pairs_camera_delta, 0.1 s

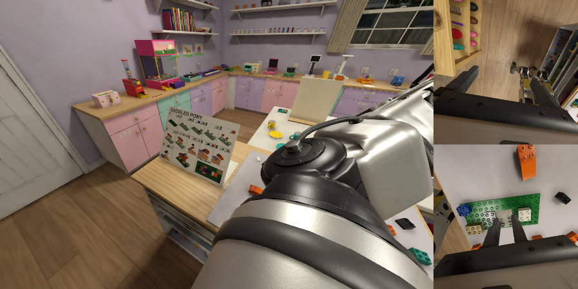R 232 205 513, 0 81 59, 43 -53 73, 24. L -473 301 -101, 0 81 59, 53 -50 69, 110. Base. Head -58 36. Camera 560, 0 -81 -59

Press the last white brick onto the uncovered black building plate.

R: position x=-9 y=+29 z=-29 rotation rx=-0.5 ry=+3.8 rz=+2.7 grip=-24 | L: position x=+0 y=+0 z=+0 | base forward=+0 left=+0 turn_left=+0.0 | head pan=+0.1 tilt=+0.0
